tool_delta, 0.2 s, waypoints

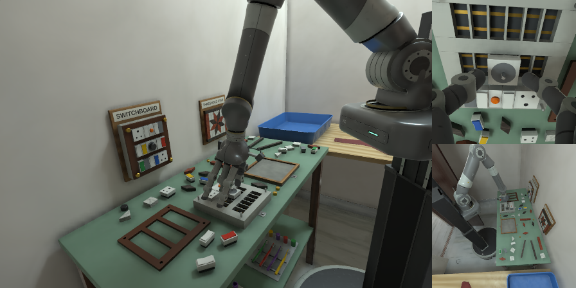R 26 396 685, -11 99 5, -61 -3 -79, 48, tips 0 -37 176, 30 110 169, 0 34 178, -30 111 168. Base. Camera 1291, -2 33 94, 100 8 0

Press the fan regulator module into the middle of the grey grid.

R498501495502511500501t500500500i500511492r500513491
